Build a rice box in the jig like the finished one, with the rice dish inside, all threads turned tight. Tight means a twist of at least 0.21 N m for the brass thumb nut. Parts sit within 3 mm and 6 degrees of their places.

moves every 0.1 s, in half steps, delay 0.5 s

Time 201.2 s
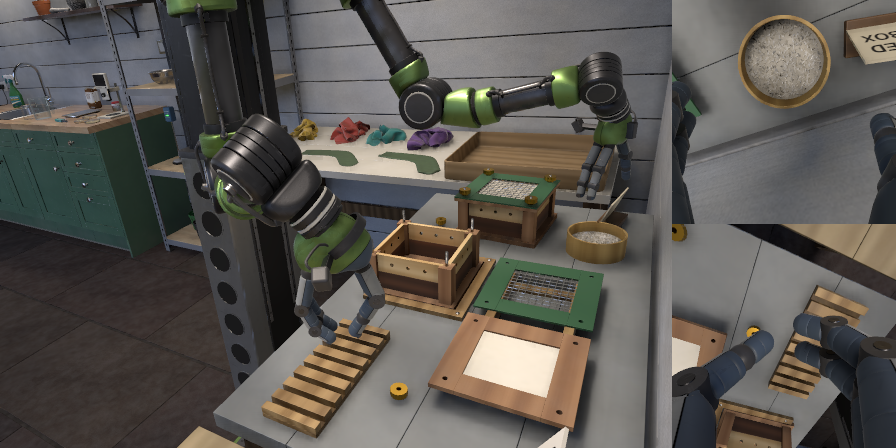C524 R492592377500600501400500507014t500484645i512515646m488515646e447566455 L634600495500600500584500554126t500575645i512426647m488426647e544554529

hold
hold
hold
hold
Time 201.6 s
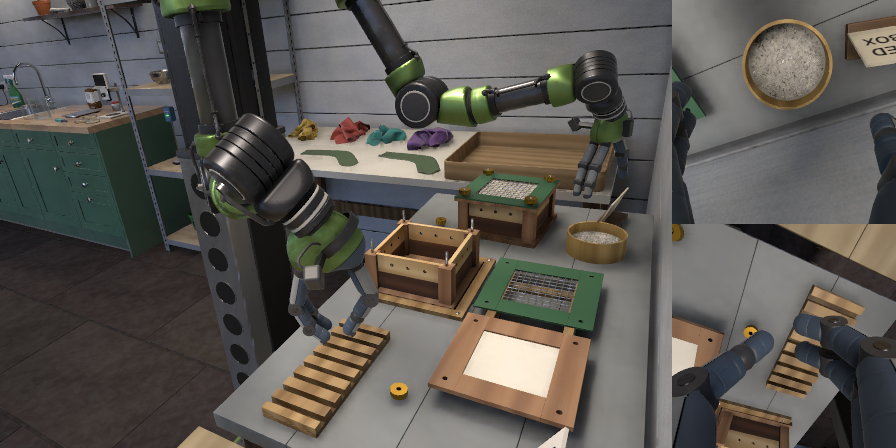C524 R491591377500600501400500507014t500484645i512515646m488515646e447566455 L633599495500600500584500554126t500575645i512426647m488426647e544554529

hold
hold
L501534503
L502566504
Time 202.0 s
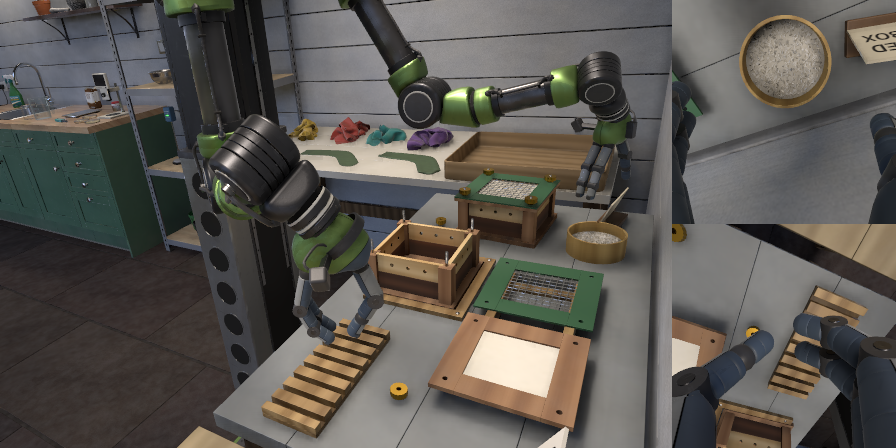C524 R491592377500600501400500507014t500484645i512515646m488515646e447566455 L634599495500600500584500554126t500575645i512426647m488426647e544554529

L501586505
L503582507
L501572505
L501560503
